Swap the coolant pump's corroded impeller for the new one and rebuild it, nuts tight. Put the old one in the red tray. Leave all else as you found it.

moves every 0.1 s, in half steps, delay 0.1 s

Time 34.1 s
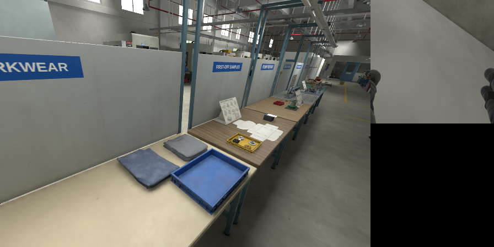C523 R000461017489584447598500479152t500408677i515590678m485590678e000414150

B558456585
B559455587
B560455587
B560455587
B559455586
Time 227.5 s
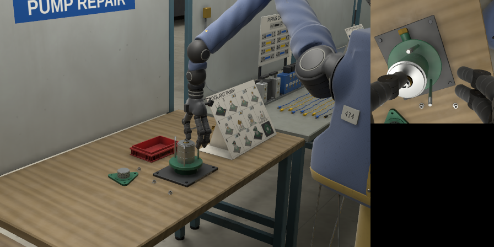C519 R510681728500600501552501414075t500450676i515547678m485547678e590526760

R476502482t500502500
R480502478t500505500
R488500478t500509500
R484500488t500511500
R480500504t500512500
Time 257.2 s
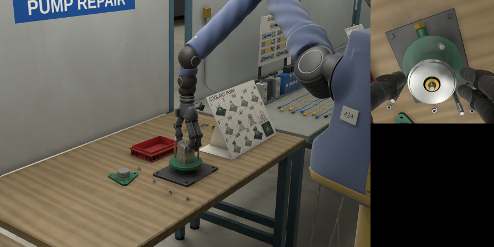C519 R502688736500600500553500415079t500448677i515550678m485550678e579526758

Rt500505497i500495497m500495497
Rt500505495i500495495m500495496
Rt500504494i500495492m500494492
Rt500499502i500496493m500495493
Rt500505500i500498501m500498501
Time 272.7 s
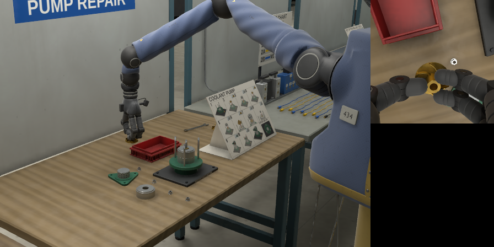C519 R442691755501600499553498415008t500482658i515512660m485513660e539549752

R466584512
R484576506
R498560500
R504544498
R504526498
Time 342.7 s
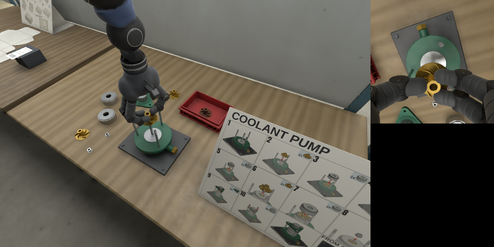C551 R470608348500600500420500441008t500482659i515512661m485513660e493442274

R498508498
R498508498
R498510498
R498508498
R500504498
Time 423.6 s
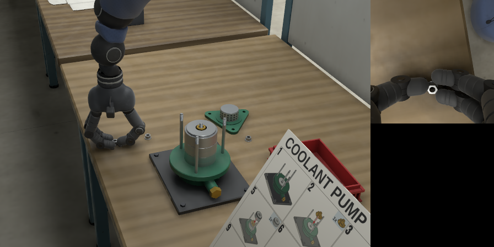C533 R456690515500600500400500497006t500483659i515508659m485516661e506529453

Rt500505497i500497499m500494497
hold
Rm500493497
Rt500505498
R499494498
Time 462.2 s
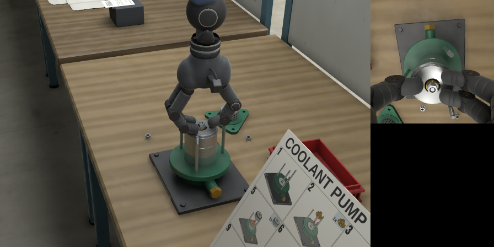C533 R509655483500600500402500479022t500477659i515521660m485521660e482484416

hold
hold
Rt500505500i500496500m500496500
Ri500495500m500495500
Rt500505500i500495500m500495500
Rt500503500i500495500m500495500
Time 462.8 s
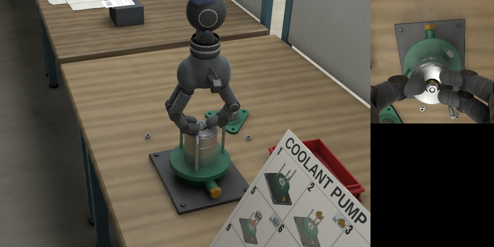C533 R509655483500600500402500479014t500481659i515518660m485518660e482484416

Rt500503500i500495500m500495500
Rt500503500i500495500m500499500
Rt500499500i500495500
Ri500495500m500500499
Rt500500499i500500499m500499499
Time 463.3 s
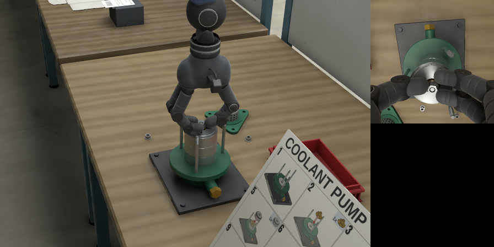C533 R509655483500600500402500479008t500483659i515511660m485516661e482484416

Rt500505497i500498498m500495498
Rt500510495i500495497m500491496
Rt500511494i500493496m500489495
Rt500508496i500496498m500491496
Rt500509495i500497499m500489495
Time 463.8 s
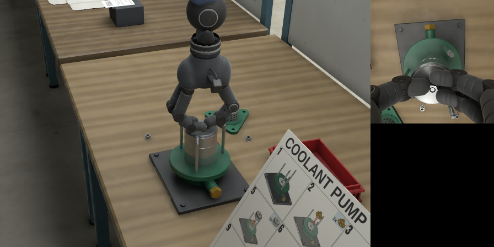C533 R509655483500600500402500479003t500485658i515504656m485516661e482484416

R497498499500506500500t500510495m500488495
R494498499500532500500m500488494
R493498497500562500500t500511493i500498499m500486493
R492498498500578500500t500512492i500497498m500485492
R492498498500582500500t500513492
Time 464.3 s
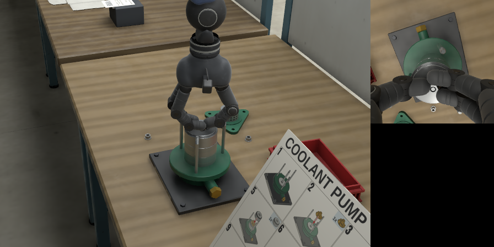C533 R509655483500600500401500516000t500486658i515502655m485517661e483486413

R490498499500582500500i500497499m500484492e510528479
R491498501500584500500t500513492m500483492
R492498503500582500500t500513492m500483491
R493498504501582502500
R496500508501582502500
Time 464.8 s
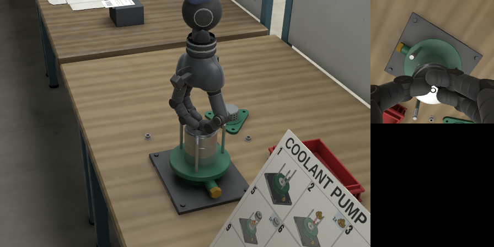C533 R507655483500600500432500574000t500487658i515501656m485517662e483490409

R494500506500576500500
R496500505500548500500
R496500505500518500500t500513492i500497499m500481490
R497500502
hold
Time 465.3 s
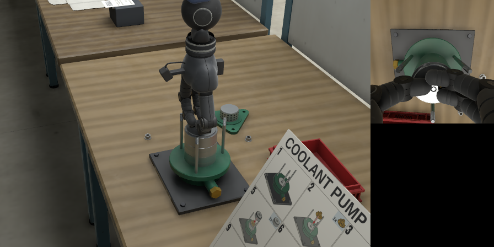C533 R507655483500600500470500596000t500487659i515500656m485517662e484493406

R498498501500500500500
hold
hold
hold
R498498501
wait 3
Rt500512493m500484491
Rt500506497i500499500m500491496
R497500502t500499500i500501500m500500501
Rt500498500i500502500m500502500
R497500502t500497500i500503500m500504500
Rt500496500i500504500m500505500
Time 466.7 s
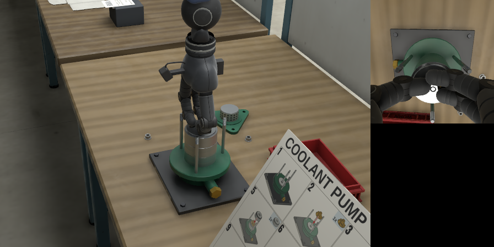C533 R507655484500600500470500595002t500486659i515501656m485518663e484493406

Rt500491501i500515502m500508499
Rt500482500i500524503m500513498
Rt500480502i500523506m500519507
Rt500484505i500523508m500514507
Ri500517506m500506503
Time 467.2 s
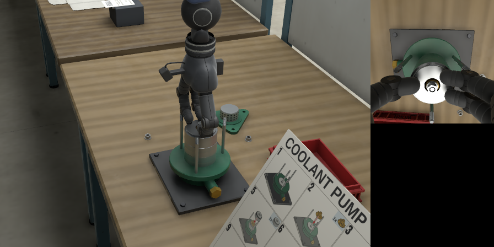C533 R507655484500600500470500595037t500468660i515523659m485532663e484493406

Rt500497503i500514505m500505501
Ri500512504m500504500
Ri500512503m500504500
Ri500512503
R493486504i500512503
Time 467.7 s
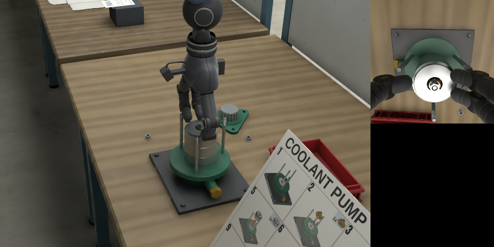C533 R507655483500600501471499596054t500460665i515535665m485539666e484493405

R493460504i500513503
R498440518497496499500m500499500
R508432538497490499500i500502500
R523450564499484498500i500494499
R533478586500478500500i500492498m500499500
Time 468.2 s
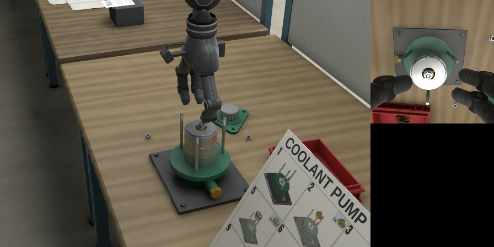C533 R508644487500600500467500595061t500460665i515547668m485540666e481488405

R536496598500474500500
R536500603500472500500
R534504600500472500500
R533514598501474497500
R531530592501476497500
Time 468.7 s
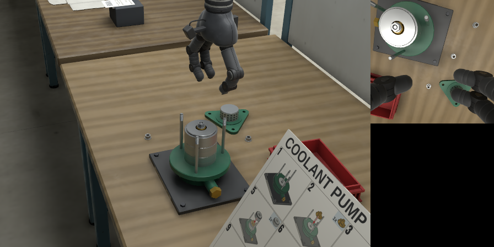C533 R518643514499600500445500583057t500460664i515539666m485539666e492497427

R528546587502478499500
R528558580502478499500
R528566575501480497500
R523570568501482497500
R521574561501482497500
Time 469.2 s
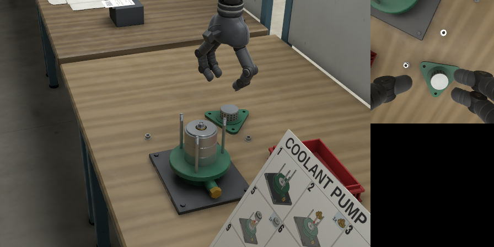C533 R526656534499600500431500572057t500460664i515539666m485539666e501512443

R516570547501486497500
R510562529502492496500
R503550515503496498500
R501538504
R500524500
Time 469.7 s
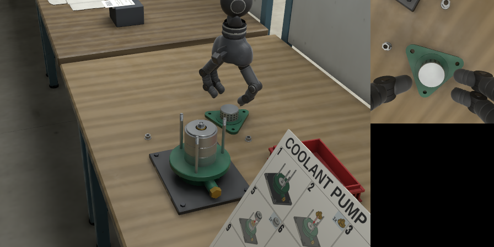C533 R530674545499600500423500564057t500460664i515539666m485539666e506531453

R499510498
hold
hold
hold
hold
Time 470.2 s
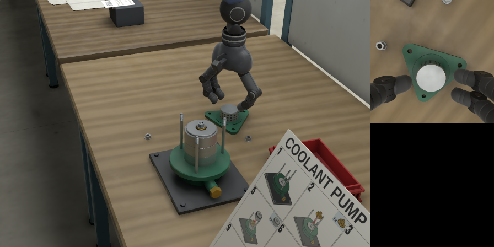C533 R530677546500600500423500564057t500460664i515539666m485539666e506533454

hold
R499494498
hold
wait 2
R498514497500524500500
R499532496500544500500
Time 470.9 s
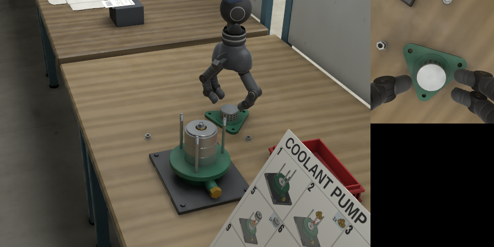C533 R530677546500600500424500565057t500460664i515539666m485539666e506533454

R499542496500536500500
R501534497
R499518498
hold
hold
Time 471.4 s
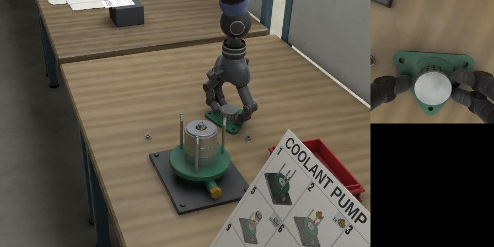C533 R531686545500600500439500579057t500460664i515539666m485539666e507539456

hold
Rt500502498i500495494m500495494
Rt500504494i500494494
Rt500504495i500495496m500495496
Ri500496499m500496499
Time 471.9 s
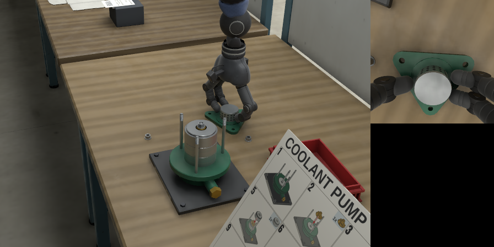C533 R530686545500600500439500579048t500463660i515534661m485534661e507539456

Rt500502499i500495499m500495499
Ri500495500m500494500
Rt500498503i500499500m500499500
Rt500504501i500496498m500496498
Rt500511498i500492496m500492496
Rt500515495i500490495m500489495
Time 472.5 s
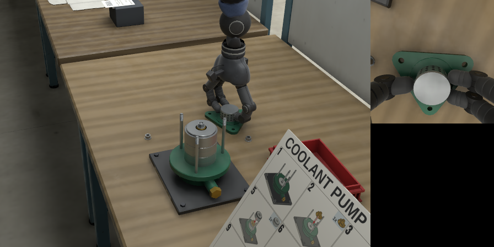C533 R530686546500600500439500579044t500464661i515530660m485530661e507539456

R498494497i500490496
R498482497t500515492i500487496m500486496
R497466499
R497452499
R499446498
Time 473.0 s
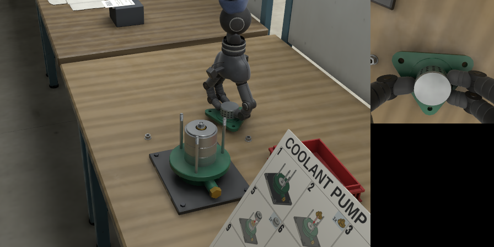C533 R530682545500600500439500579040t500467660i515529660m485529660e507537455

R499460498
hold
hold
hold
R497468492
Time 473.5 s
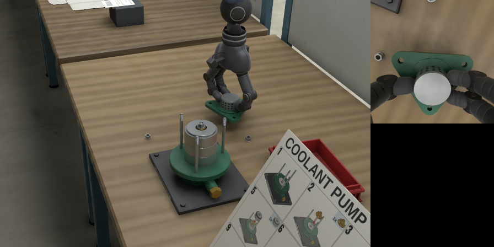C533 R530677546500600500439500579040t500467659i515529660m485529661e507533454

R493440486500502500500
R487414470500504500500
R481410453500506500500
R478410438500508500500e477426450
R473418429500510500500
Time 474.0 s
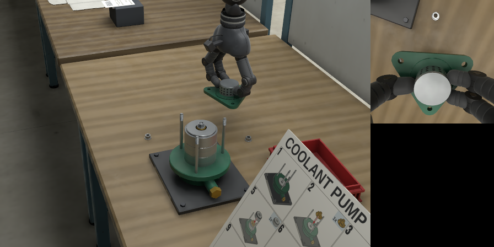C533 R528661538501600500442500581040t500467659i515529660m485529661e503520447

R471424423500510500500
R471428419499512503500
R469438413499512503500
R466452408499514503500
R463470400498514501500
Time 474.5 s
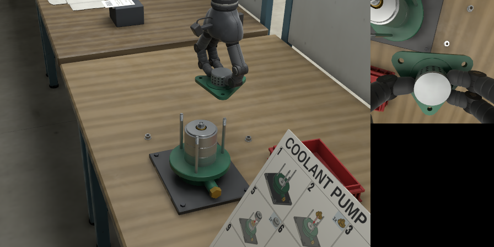C533 R520644518501600500450500587040t500467659i515529660m485529661e494500430

R462484398498514501500
R464492397498514501500
R465496403501514502500
R470498417501512502500
R474502435498508501500
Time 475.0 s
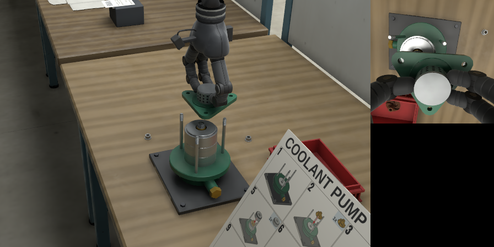C533 R511642492501600501462500592040t500467659i515529660m485529661e483488411

R484510458498506501500
R490518478
R493514490
R496502498t500515492i500488497
hold
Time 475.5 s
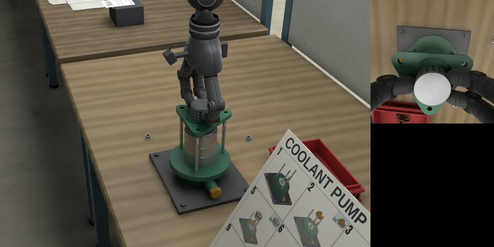C533 R509646484500600500465500594040t500467659i515529660m485529661e480487405

hold
hold
hold
R498496501
hold
hold
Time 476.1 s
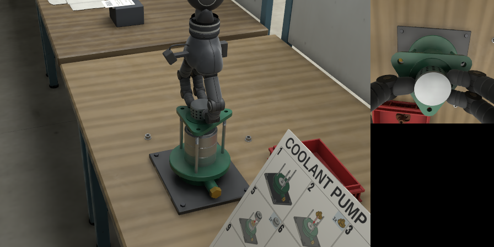C533 R509646484500600500465500594040t500467659i515529661m485529661e480487405

hold
R497498499
R497502499500496500500
R496506501
R496508501
R497508499502498499500
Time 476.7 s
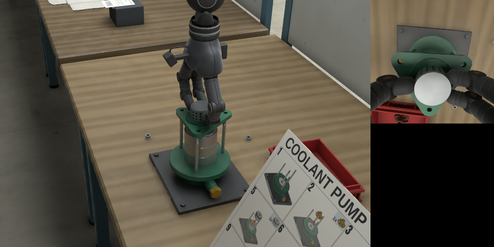C533 R508648484500600500464500593040t500467659i515529661m485529661e481488406

R499506498
R497506499
R497506499
R499508498
R499506498499500498500
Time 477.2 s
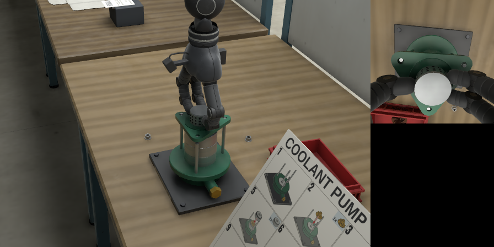C533 R508650485500600501463500593040t500467658i515529661m485530661e482490406

R499506498
R497506499
R497508499
R497510499
R497508499
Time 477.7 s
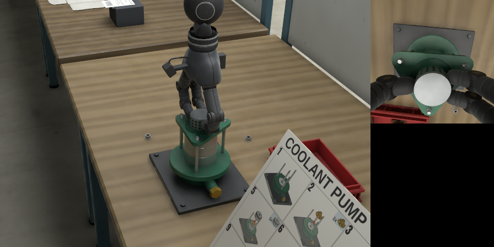C533 R508653484501600500463500593040t500466659i515528661m485529660e483491407

R498494501
hold
hold
R497496499
hold
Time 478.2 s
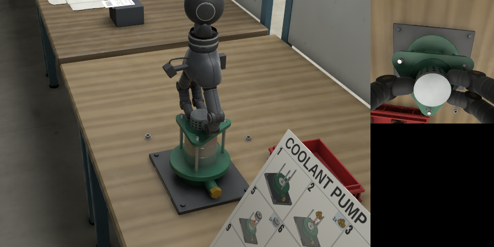C533 R508653484500600500463500593040t500466658i515528661m485529660e483491407

hold
R497500499t500510496i500492497m500491497
Rt500502499i500498499m500498499
Rt500499500i500501500m500501500
Rt500498499i500503500m500502500
Rt500497500i500504500m500503500
Rt500496503i500507501m500506502
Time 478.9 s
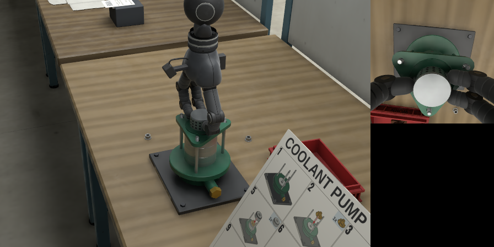C533 R508653484501600500463500593044t500464658i515530661m485531660e483491407

Rt500494509i500508506m500508507
Rt500498504i500506505m500506505
Rt500501501m500502503
hold
hold
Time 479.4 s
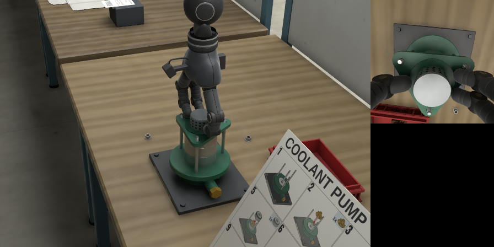C533 R508653484501600500463500593057t500460664i515539666m485539666e483491408

Ri500499500
hold
hold
R497490499t500499501
R497474499t500498501
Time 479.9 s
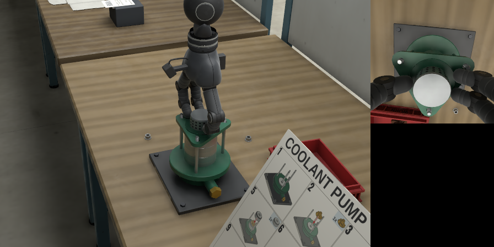C533 R508653484501600500463500593055t500461663i515538666m485539666e483491408

R497456499t500499501
R499444498
R497446499
R498468501
R498488501
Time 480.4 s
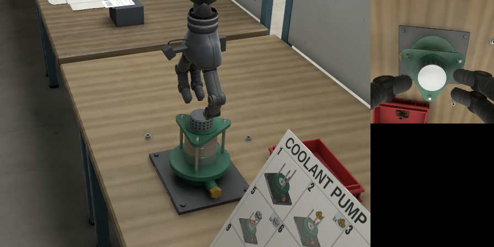C533 R508642484501600500463500593056t500460664i515538666m485539666e478485405

hold
hold
R498488523500504500500t500504496i500494494m500494494
R496480548501510502500t500512494i500488494m500488494
R493484576498514501500i500489495m500489495
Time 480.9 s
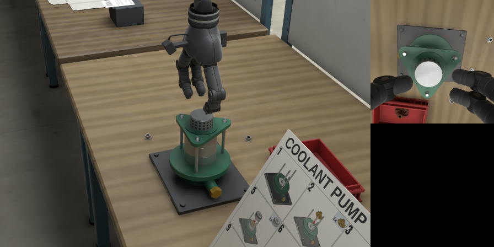C533 R508640487500600500465500594050t500463662i515535663m485535663e478485405

R492494596498518501500i500493499m500491499
R492500608500520500500i500495500
R493504610500520500500t500502500i500495500m500495500
R491518604500518500500t500505501
R490536595502518499500t500505500i500500499m500499499
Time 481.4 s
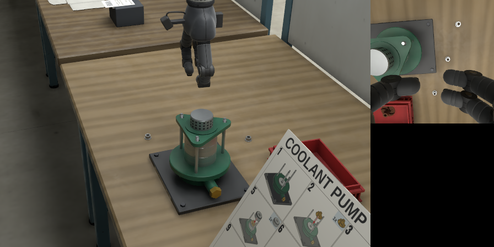C533 R507640513500600499481501598028t500473658i515523660m485523660e488493420

R493562576502516499500t500502500i500499500m500499500
R495580561502512499500t500500499i500498499m500498499
R495594547502508499500t500503498i500495499m500495498
R496596538502506499500t500501500i500499500m500499500
R496598527502504499500i500501501m500502501
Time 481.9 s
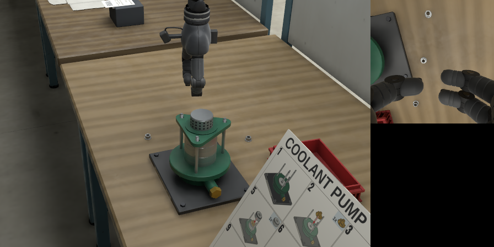C533 R506660531499600499492501600020t500477657i515520659m485519659e500513437

R497596517501504497500
R497584507
R498568501
R501550497
R498536497
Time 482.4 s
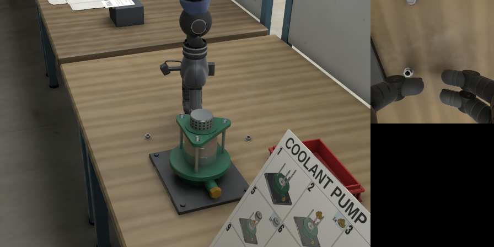C533 R506683535500600499495501600022t500477658i515521660m485522660e506529447

R496516498
R496504498
hold
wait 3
R499496496
hold
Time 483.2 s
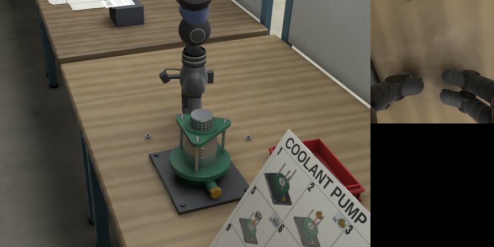C533 R506687535500600500495500600022t500477658i515521660m485522660e506532449

hold
hold
R514478500
R532458501
R540448500
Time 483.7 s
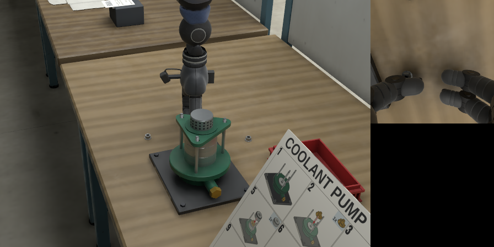C533 R508684534500600500494500600022t500477658i515521660m485522660e506530447

R539450501
R530458502
R523466502
R513480498
hold
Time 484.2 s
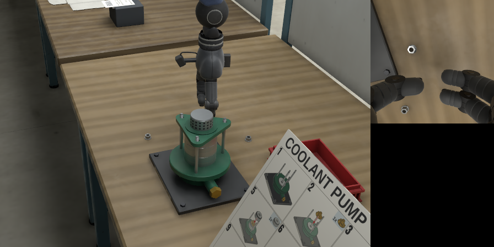C533 R516675535500600500495500600022t500477658i515521660m485522660e505525446

hold
hold
R485508488
R472522475
R461534463
